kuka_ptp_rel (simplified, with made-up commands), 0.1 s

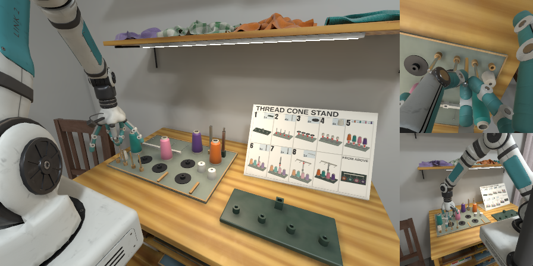R joints -39 27 109 1 44 -10, 454 320 154, 0 1 -100, 66 75 0, 3, tips 0 -10 146, 90 -29 145, 6 7 147, -7 8 147, -92 -30 144. Torso joints 703. Base. Camera 26 -296 490, 80 43 -42, 46 -89 -3

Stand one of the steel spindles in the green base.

PTP_REL {A1 2.31, A2 -1.63, A3 2.70, A4 0.20, A5 -0.88, A6 -0.47}
GRIP(0.0)
